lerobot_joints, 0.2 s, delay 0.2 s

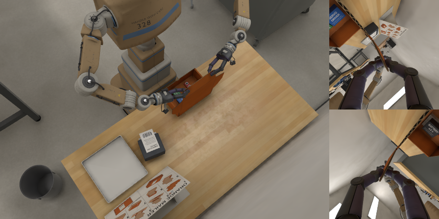R joints 86 47 -113 95 9 25 -54, 481 -86 284, 25 94 -23, -76 4 -65, 0, tips 0 -8 146, 0 7 146. L joints 69 48 -83 95 -15 24 -66, 481 80 285, 25 -94 -23, 76 4 65, 0, tips 0 8 145, 0 -7 146. Torso joints 565. Base. Camera 864 -560 1613, -26 23 -94, 61 79 3
{"right_j1.pos": 86.1, "right_j2.pos": 46.8, "right_j3.pos": -113.4, "right_j4.pos": 94.7, "right_j5.pos": 8.9, "right_j6.pos": 25.5, "right_j7.pos": -54.4, "right_grip.pos": 0, "right_thumb_x.pos": 0.0, "right_thumb_y.pos": -8.1, "right_thumb_z.pos": 145.7, "right_index_x.pos": 0.0, "right_index_y.pos": 6.5, "right_index_z.pos": 145.7, "left_j1.pos": 68.7, "left_j2.pos": 47.8, "left_j3.pos": -82.6, "left_j4.pos": 94.9, "left_j5.pos": -14.7, "left_j6.pos": 23.9, "left_j7.pos": -65.6, "left_grip.pos": 0, "left_thumb_x.pos": 0.0, "left_thumb_y.pos": 8.3, "left_thumb_z.pos": 145.2, "left_index_x.pos": 0.0, "left_index_y.pos": -6.5, "left_index_z.pos": 145.9, "t1.pos": 565.3, "forward.pos": 0.0, "left.pos": 0.0, "turn_left.pos": 0.0}

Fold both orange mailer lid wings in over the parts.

{"right_j1.pos": 86.4, "right_j2.pos": 47.3, "right_j3.pos": -119.6, "right_j4.pos": 97.7, "right_j5.pos": 14.2, "right_j6.pos": 23.2, "right_j7.pos": -80.1, "right_grip.pos": 0, "right_thumb_x.pos": 0.0, "right_thumb_y.pos": 12.1, "right_thumb_z.pos": 134.3, "right_index_x.pos": 0.0, "right_index_y.pos": -21.5, "right_index_z.pos": 128.4, "left_j1.pos": 67.7, "left_j2.pos": 49.7, "left_j3.pos": -87.5, "left_j4.pos": 98.0, "left_j5.pos": -9.5, "left_j6.pos": 22.6, "left_j7.pos": -91.2, "left_grip.pos": 0, "left_thumb_x.pos": 0.0, "left_thumb_y.pos": -11.1, "left_thumb_z.pos": 134.7, "left_index_x.pos": 0.0, "left_index_y.pos": 22.1, "left_index_z.pos": 128.5, "t1.pos": 564.5, "forward.pos": 0.1, "left.pos": 0.0, "turn_left.pos": 0.0}
